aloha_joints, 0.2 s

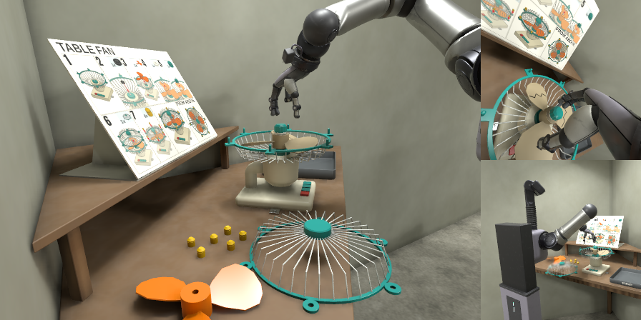R joints 151 45 38 121 -94 -77 104, 466 -190 1005, -1 1 -100, 75 -66 -1, 67, tips 12 0 105, 20 79 106, 5 79 105, -8 33 55. Torso joints 715. Base. Camera 349 541 1096, 30 -92 -27, -95 -30 -4
[2.633, 0.781, 0.672, 2.119, -1.632, -1.336, 1.809, 0.83, 0.012, 0.000, 0.105, 0.020, 0.079, 0.106, 0.005, 0.079, 0.105, -0.008, 0.033, 0.055, 0.715, 0.000, 0.000, 0.000]

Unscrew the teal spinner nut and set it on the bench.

[2.578, 0.806, 0.604, 2.046, -1.694, -1.339, 1.856, 0.83, 0.012, 0.000, 0.105, 0.020, 0.079, 0.106, 0.005, 0.079, 0.105, -0.008, 0.033, 0.055, 0.715, 0.000, 0.000, 0.000]
